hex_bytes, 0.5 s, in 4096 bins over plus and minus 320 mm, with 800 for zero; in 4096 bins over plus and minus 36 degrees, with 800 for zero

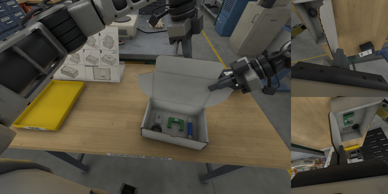R 243 303 315, -69 71 16, -24 -1 -97, 2. L 141 211 361, 33 94 -8, 54 -12 83, 0. Base. Head 16 49. Camera 1300, 0 75 66, 100 0 0

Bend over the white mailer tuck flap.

7FF803803800800800FEC7D47A87EF800800800FEE800800800800800
